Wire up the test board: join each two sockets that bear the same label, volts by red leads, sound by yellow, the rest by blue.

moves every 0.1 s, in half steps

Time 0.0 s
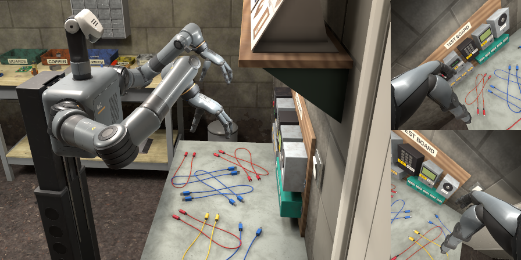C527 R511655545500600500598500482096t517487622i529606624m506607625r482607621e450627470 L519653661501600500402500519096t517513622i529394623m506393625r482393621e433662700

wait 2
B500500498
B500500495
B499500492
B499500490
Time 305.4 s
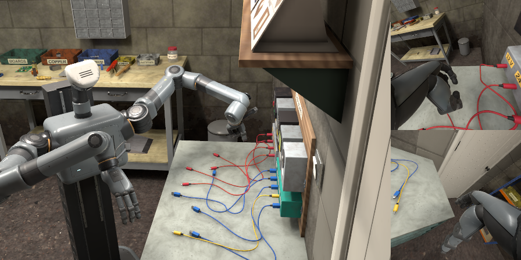C527 R442706511500600500558500419096t517487622i529606623m506607625r482607621e346677499 L548729665537593504542487410008t517471607i525437608m506456575r487460567e475660691

L430516393492436493500
L434516389494434494500
L438514387494432494500
L442514387496434494500
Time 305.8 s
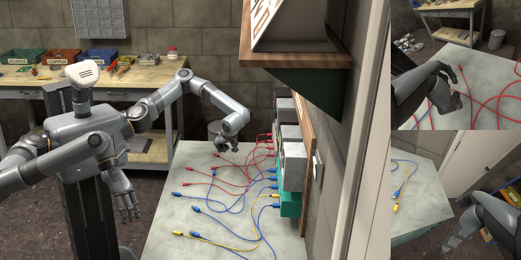C527 R442706511500600500558500418096t517487622i529606623m506607625r482607621e346677499 L535732645537591516575481436008t517471607i526436609m506456575r487460567e487662682

L442514385496432494500
L442514384498432496500
L444514384500432498500
L448514384500432498500
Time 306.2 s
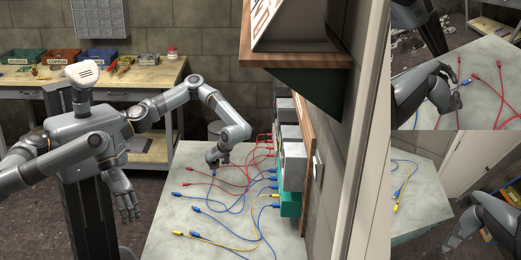C527 R442706511500600500558500418096t517487622i529606623m506607625r482607621e346677499 L521735618527590534596476486009t517471607i526436609m506456575r487460567e498665669

L448516384500430500500e537510436
L450516384500430502500
L454514382500430504500
L458516383498428506500
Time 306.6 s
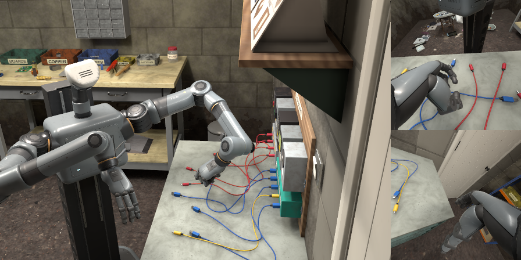C527 R442706511500600500558500418096t517487622i529606623m506607625r482607621e346677499 L509737594506589544591477535009t517471607i526436609m506456575r487460567e505667656

L465516381495428508500
L468516383491428507500
L474522392489432509500
L483540431491454507500
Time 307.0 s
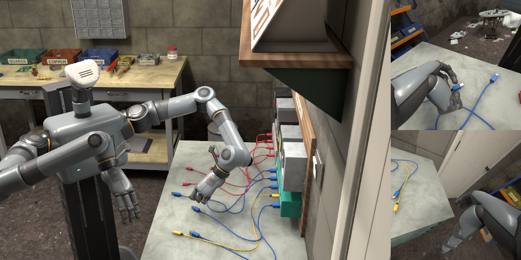C527 R442706511500600500558500418096t517487622i529606623m506607625r482607621e346677499 L501741569479591536563484576009t517471607i526436609m506456575r487460567e507671648

L494554471496480502500
L501540492498494500500
L500516498
hold
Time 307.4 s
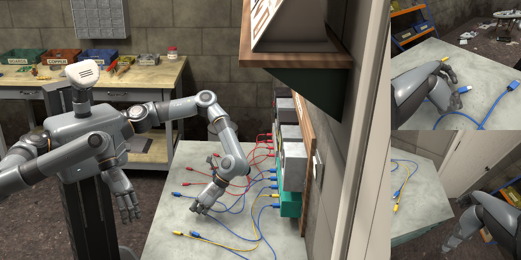C527 R442706511500600500558500418096t517487622i529606623m506607625r482607621e346677499 L500749565475591533556486582009t517471607i526436609m506456575r487460567e508674646

hold
hold
L498504502500496500500
L498508504500494500500
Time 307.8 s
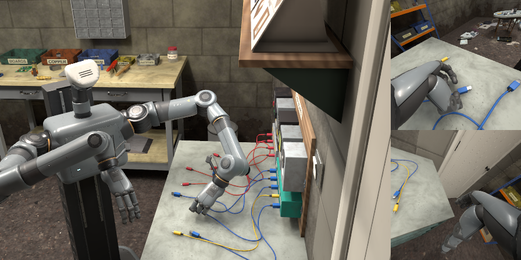C527 R442706511500600500558500418096t517487622i529606623m506607625r482607621e346677499 L500749565474591532555486582009t517471607i526436609m506456575r487460567e508674647

L496508506500494500500
L496508506500494500500
L496510506500494500500
L496510504500494500500
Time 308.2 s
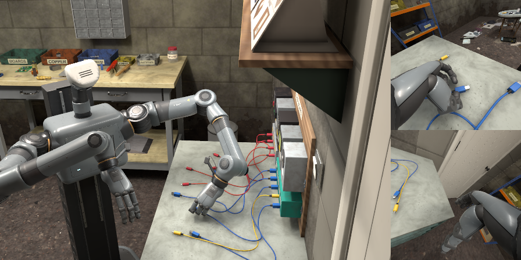C527 R442706511500600500558500418096t517487622i529606623m506607625r482607621e346677499 L499751567473591531551486585009t517471607i526436609m506456575r487460567e508674649

L498508502
L500508500
L500510500
L500510500
